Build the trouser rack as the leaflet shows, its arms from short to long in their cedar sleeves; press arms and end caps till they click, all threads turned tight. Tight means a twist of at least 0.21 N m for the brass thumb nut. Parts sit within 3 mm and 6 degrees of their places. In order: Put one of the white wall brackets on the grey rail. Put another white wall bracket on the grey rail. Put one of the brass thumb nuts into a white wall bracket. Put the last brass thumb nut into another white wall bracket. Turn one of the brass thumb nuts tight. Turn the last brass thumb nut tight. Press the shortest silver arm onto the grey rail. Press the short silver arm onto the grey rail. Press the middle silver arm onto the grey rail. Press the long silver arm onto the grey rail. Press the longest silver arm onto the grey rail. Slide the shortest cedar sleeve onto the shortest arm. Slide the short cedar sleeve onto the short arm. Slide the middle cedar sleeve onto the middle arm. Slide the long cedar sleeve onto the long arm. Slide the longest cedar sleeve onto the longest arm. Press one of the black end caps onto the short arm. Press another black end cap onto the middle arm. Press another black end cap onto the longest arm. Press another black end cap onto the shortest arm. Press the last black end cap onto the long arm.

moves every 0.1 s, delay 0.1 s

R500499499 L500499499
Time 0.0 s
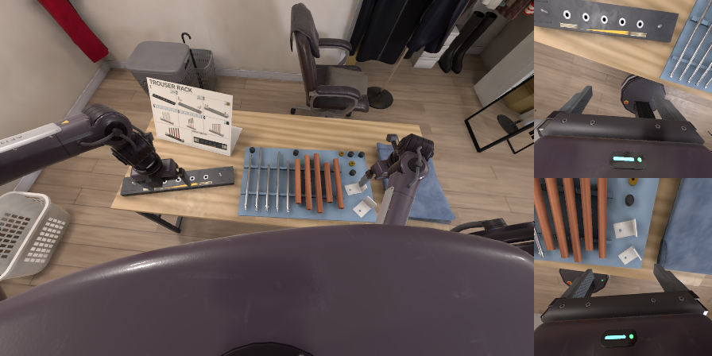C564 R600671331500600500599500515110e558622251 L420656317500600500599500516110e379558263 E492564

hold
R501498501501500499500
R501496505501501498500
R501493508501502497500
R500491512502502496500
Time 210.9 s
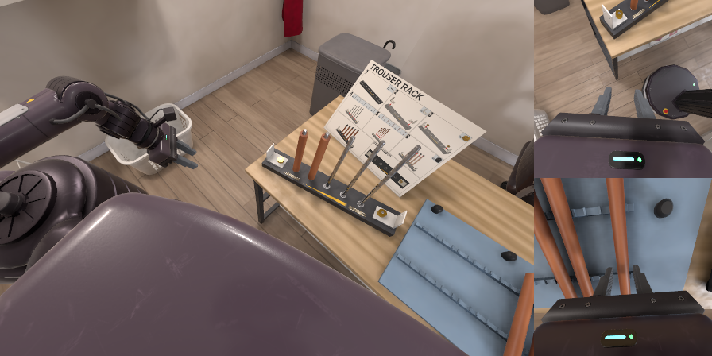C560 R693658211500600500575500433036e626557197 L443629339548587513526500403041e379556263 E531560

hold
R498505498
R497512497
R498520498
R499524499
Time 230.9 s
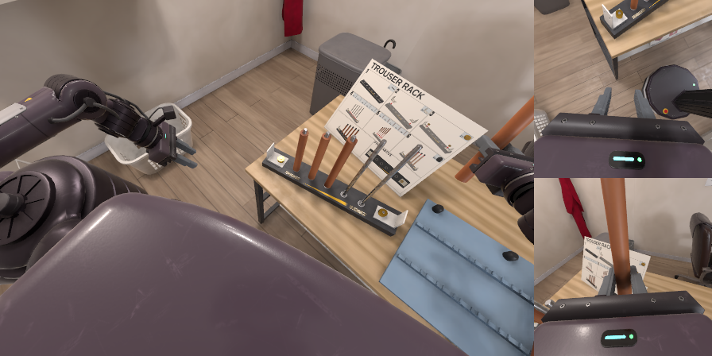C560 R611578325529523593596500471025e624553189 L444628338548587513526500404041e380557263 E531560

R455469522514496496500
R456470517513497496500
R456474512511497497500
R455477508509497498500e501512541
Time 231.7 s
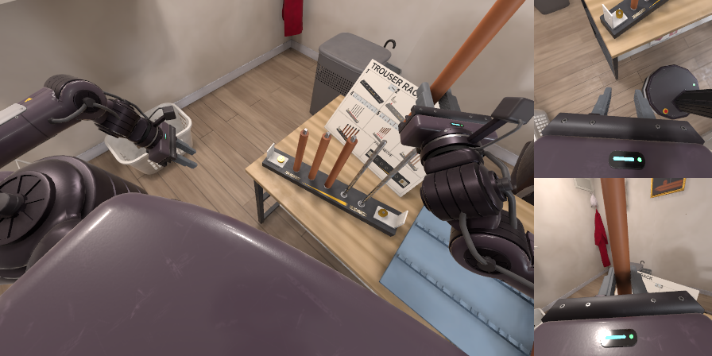C560 R573561334520499598598500480025e625563217 L444628338548587513526500404041e380557262 E531560

R488512497
R496510497500499500500e499501506
R499506498e500499501
hold
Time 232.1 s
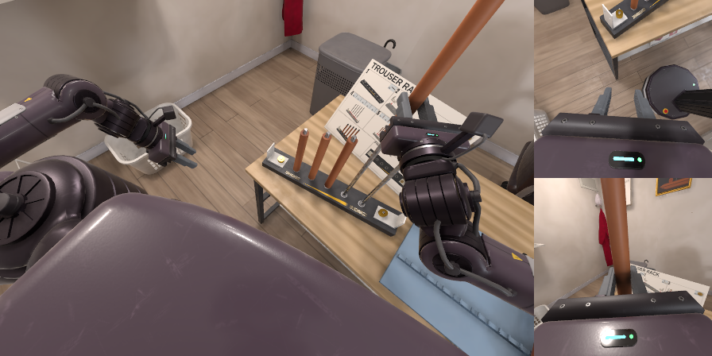C560 R569566333518500598598500482025e624566224 L444628338548587513526500404041e380557262 E531560

hold
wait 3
R501500497
hold
hold
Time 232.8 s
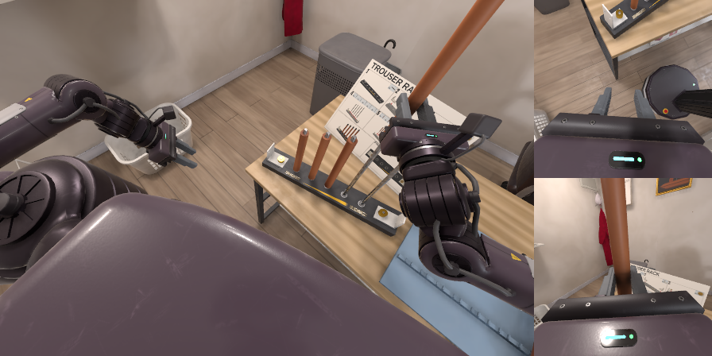C560 R569566333518500598598500482025e624566223 L444628338548587513526499404041e380557262 E531560

hold
R501502499
R501504499
R501505499
R501505499
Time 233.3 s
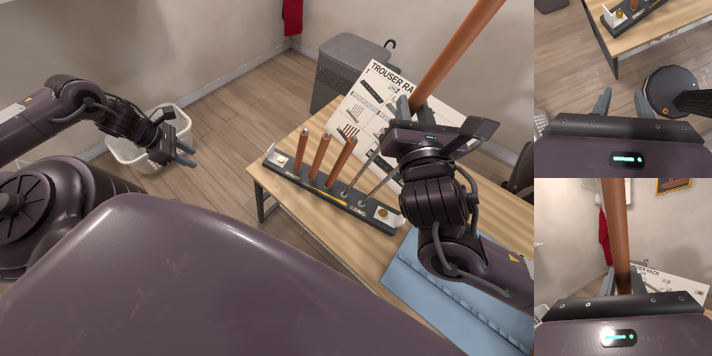C560 R569567333518499598598500482025e624566223 L444628338548587513526499404041e380557262 E531560

R500505499
R500505498
R500505498
R501504498
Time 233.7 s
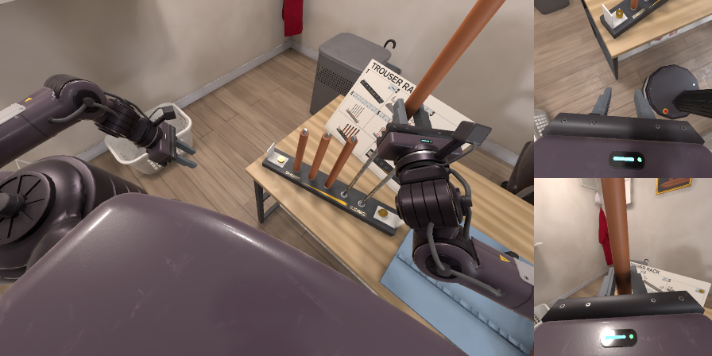C560 R569570333518500598598500482025e623568224 L444628338548587513526499404041e380557262 E531560

R501502498
hold
R500500499
hold
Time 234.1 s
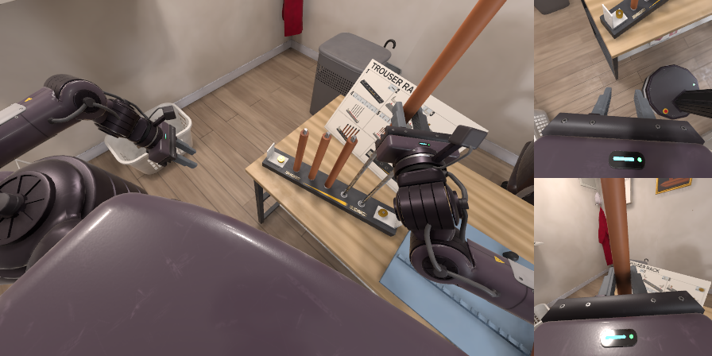C560 R569571333518499598598500482025e623568224 L444628338548587513526500404041e380557262 E531560

R500501498
R500508498
R500517498
R501528499e496511503
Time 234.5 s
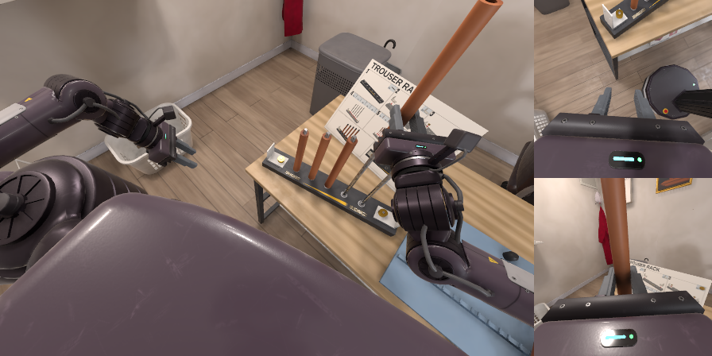C560 R569575334518500598598500482025e622571224 L444628338548587513526500404041e380557262 E531560

R500539499e494515504
R500548499e492520504
R500554498e490523504
R501556498e488524504
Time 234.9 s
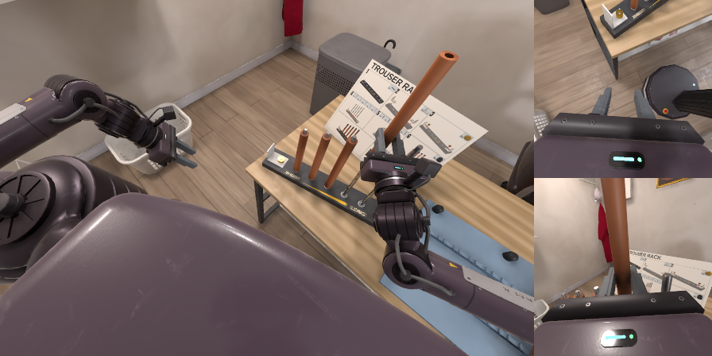C560 R569593334517500598598500483025e620576225 L444628338548587513526500404041e380557262 E531560

R500556498e487523505
R500556499e486522506
R500555499e484522506
R501552499e484521505
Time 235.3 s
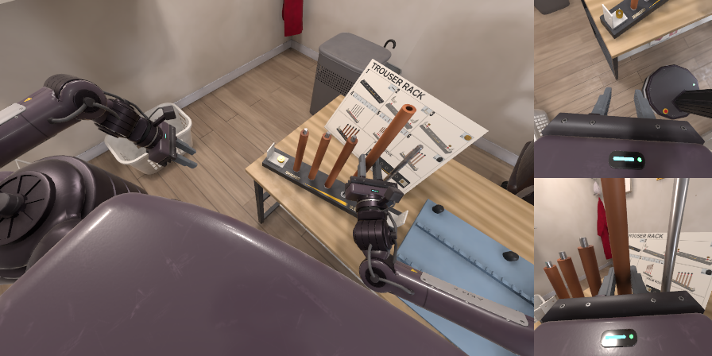C560 R569618334518499598598500482025e614587227 L444628338548587513526500404041e380557262 E531560

R501547498e484520505
R500537498
R500527499
R500518499
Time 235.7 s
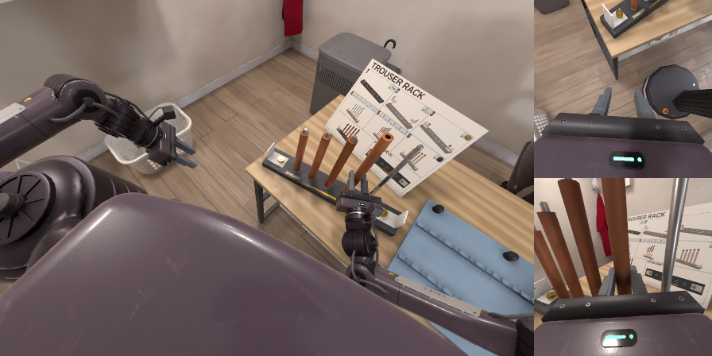C560 R569638334518499598598500482025e606597229 L444628338548587513526500404041e380557262 E531560

R500512498
R501508499
R501506499
hold
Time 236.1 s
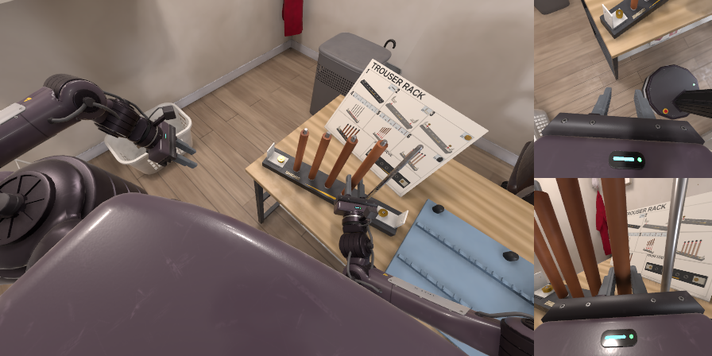C560 R569642334518499598598500482025e604599229 L444628338548587513526500404041e380557262 E531560

R500501499
hold
hold
R500500499
R500500499500499500513
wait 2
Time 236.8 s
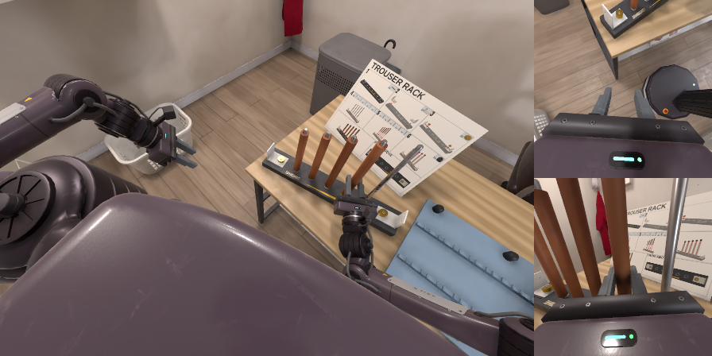C560 R569642334517499599599500483025e604599229 L444628338548587513526499404041e380557262 E531560

hold
hold
R500498499
hold
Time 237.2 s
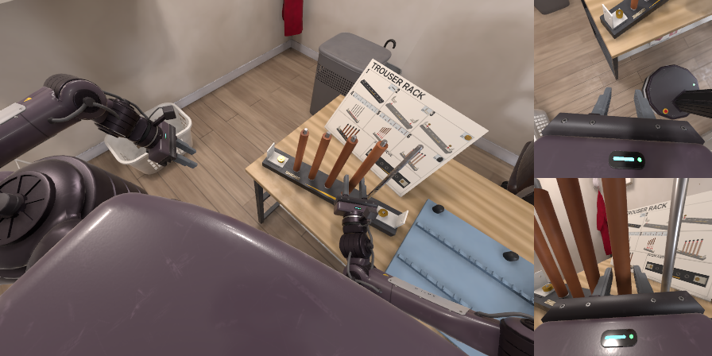C560 R569643334517499599599500483038e604599229 L444628338548587513526499404041e380557262 E531560

hold
hold
R499499492
R498500484e500505485
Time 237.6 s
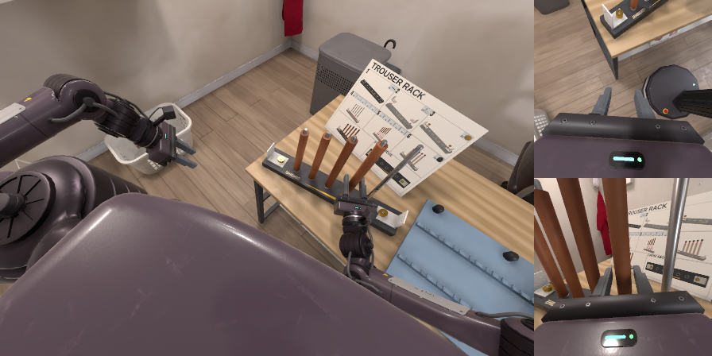C560 R569642333517499599599500483038e604599229 L444628338548587513526499404041e380557262 E531560

R496501474499500501500e501507474
R497501468496500501500e506501471
R506502465491499502500e518486471
R516504465486497503500e528471470
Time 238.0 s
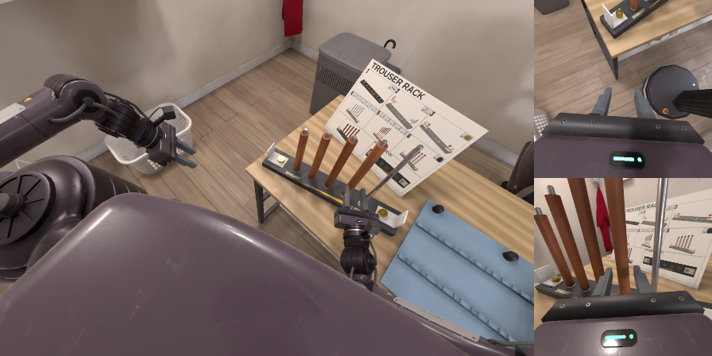C560 R568643322516505599599500484038e606600220 L444628338548587513526500404041e380557262 E531560

R526506466484496503500e531460467
R534506468484496502500
R540505469485497502500
R544505469485498502500
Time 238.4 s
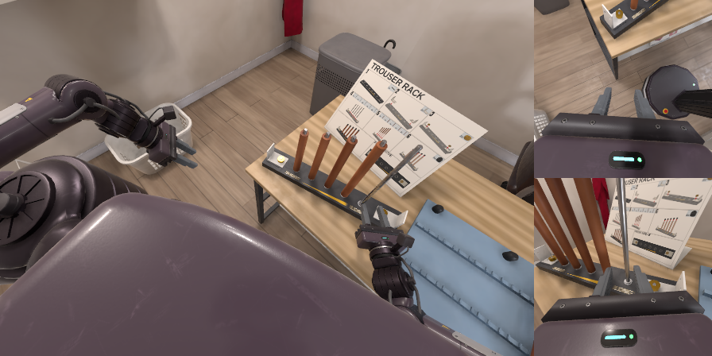C560 R583646306511531594599500489038e620579201 L444628338548587513526500403041e380557263 E531560

R547505468485500502500
R550505468485502502500
R550504468485504502500
R550503468485504503500
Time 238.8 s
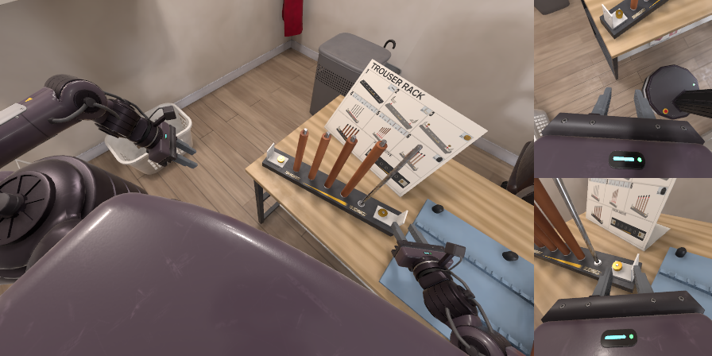C560 R605648293512552585599500486038e622561184 L444628339548587513526500404041e380557263 E531560

R550504467485505503500
R551504465485506503500
R551503464485507503500
R551502462485508504500
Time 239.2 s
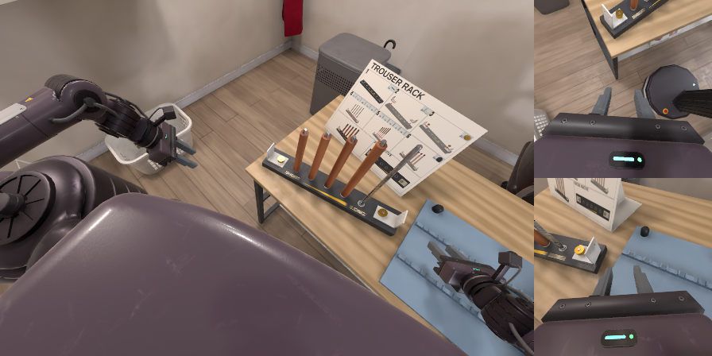C560 R628650279516570569597500477038e618551173 L444628339548587513526500404041e380557263 E531560

R551501459485510505500
R551500457485511505500
R548500455484512506500e497498494
R546500453484513507500e500501498
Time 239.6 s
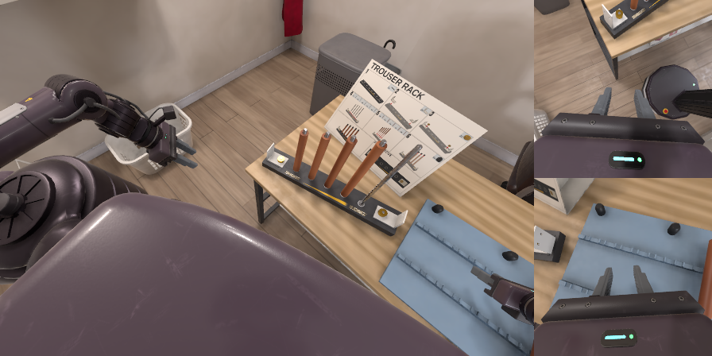C560 R651650260520585548592500461038e616547169 L444628339548587513526500403041e380557263 E531560

R543500449484514508500e503502502
R539500447483515509500e505503508
R532502446483515511500
R524504448483514512500
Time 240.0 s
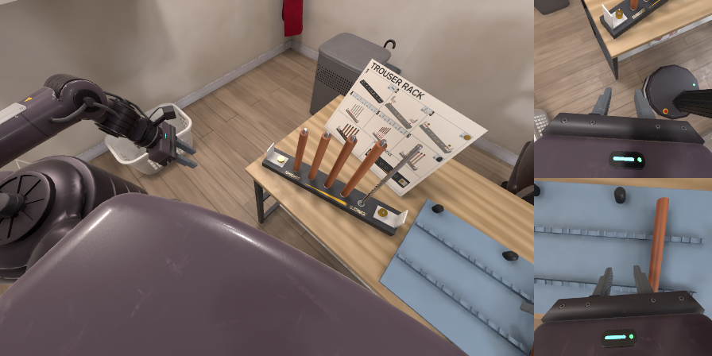C560 R668650237515597522581501441038e617548171 L444628339548587513526500404041e380557263 E531560

R514509457485509512500
R506513469488505510500
R501513482491502507500
R499511492495500504500
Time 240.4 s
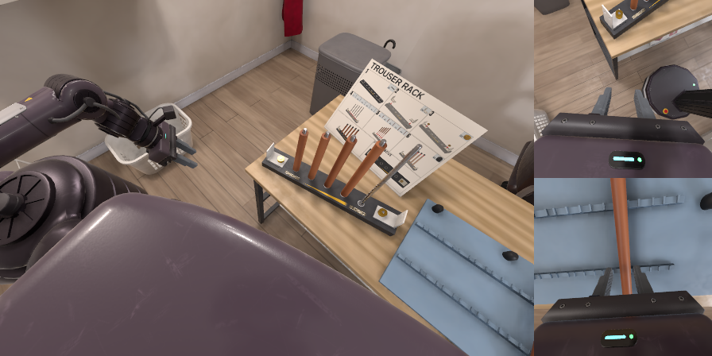C560 R673654224502600504574501433038e620551177 L443628339548587513526500403041e379557263 E531560

R498506497
R499501499499500500500
hold
hold
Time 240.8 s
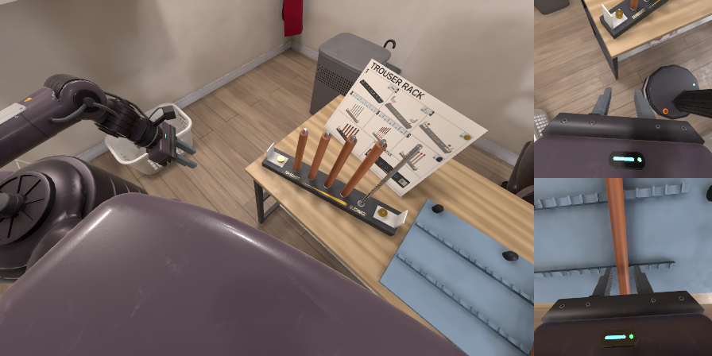C560 R673656223500600500575500433038e621553181 L443628339548587513526500404041e380557263 E531560

hold
R499500500
R499503500
R498509500
R498517500
R498524499
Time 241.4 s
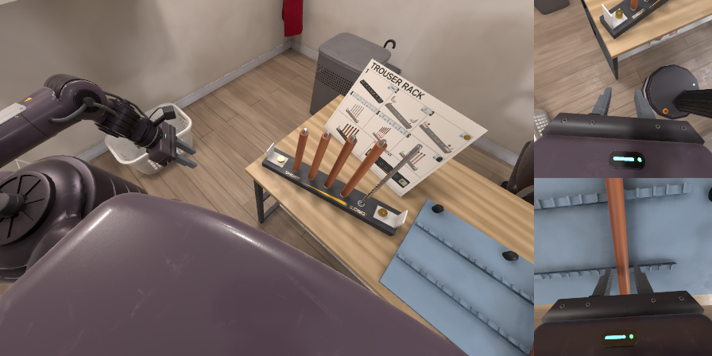C560 R673659223500600500575500433038e622554182 L443628339548587513526500404041e380557263 E531560

R499524499
R499517500
R499509499
hold
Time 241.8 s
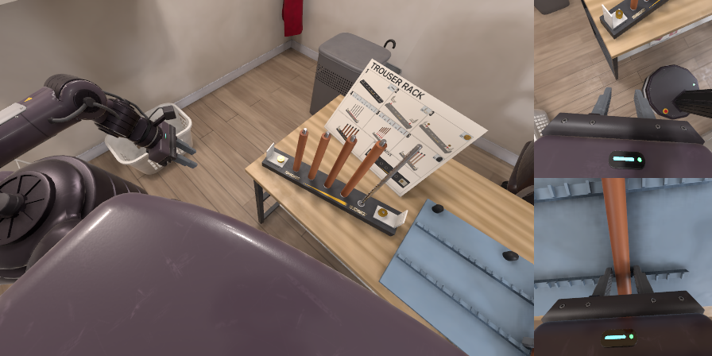C560 R672669223500600500575500433038e623558186 L443628339548587513526500403041e379557263 E531560

hold
R500499499499500500463
hold
hold
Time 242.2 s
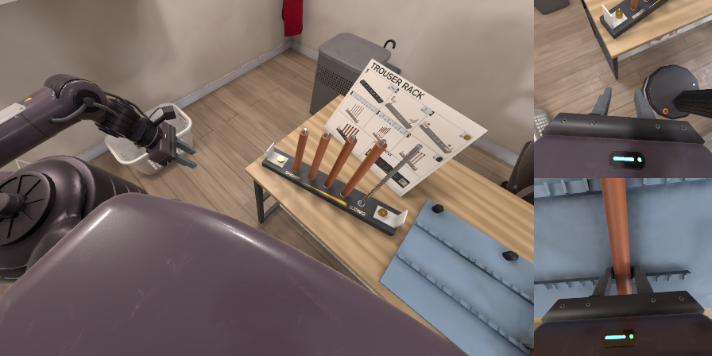C560 R672669223500600500575500433038e623558186 L443628339548587513526500404041e380557263 E531560

R499499500
hold
hold
hold
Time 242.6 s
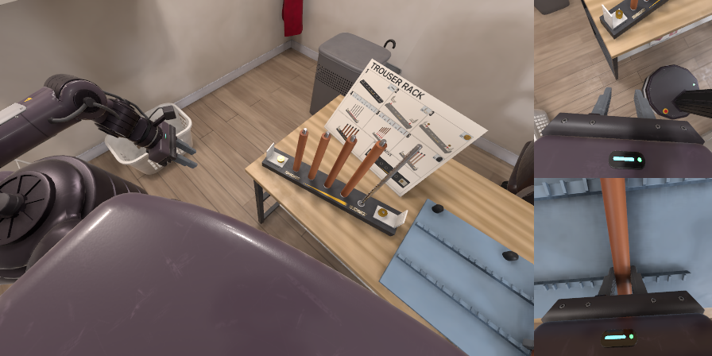C560 R672669223500600499575500433025e623558186 L443628339548587513526500404041e380557263 E531560

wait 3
R498499501
hold
hold
R499493501
R499485501
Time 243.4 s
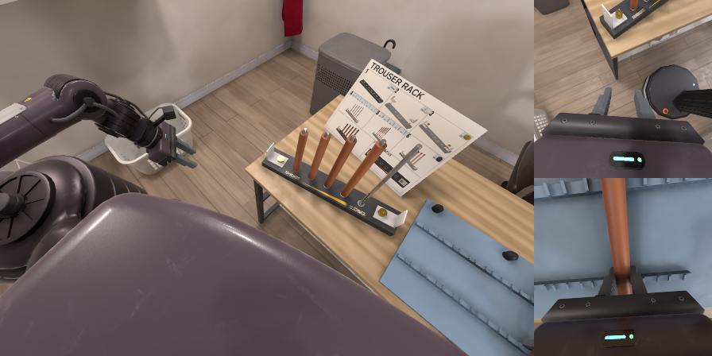C560 R672669223500600499574500433025e623557186 L443628339548587513526500404041e379557263 E531560

R499476499
R498470501501500499500
R494468507504500497500
R491468516507499494500
